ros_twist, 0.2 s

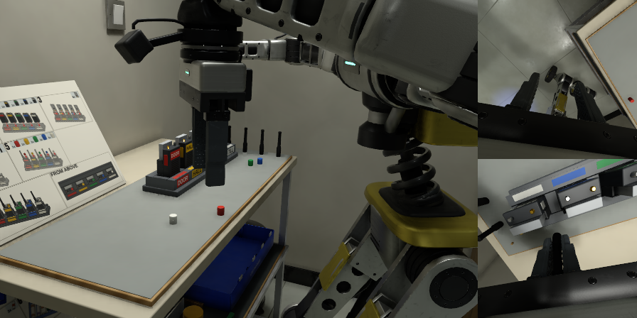R 438 -463 941, 1 0 -100, 43 90 0, 14. L 350 335 1039, 0 0 -100, 33 -94 0, 54. Base. Camera 312 781 1180, 0 -96 -28, -100 -2 4

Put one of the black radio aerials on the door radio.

right_twist: {linear: {x: 0.040, y: 0.221, z: 0.101}, angular: {x: 0.02, y: 0.00, z: 0.64}}
right_gripper: {position: 0.000}
left_twist: {linear: {x: 0.000, y: 0.000, z: 0.000}, angular: {x: 0.00, y: 0.00, z: 0.00}}
left_gripper: {position: 0.054}
cmd_vel: {linear: {x: 0.000, y: 0.000}, angular: {z: 0.00}}
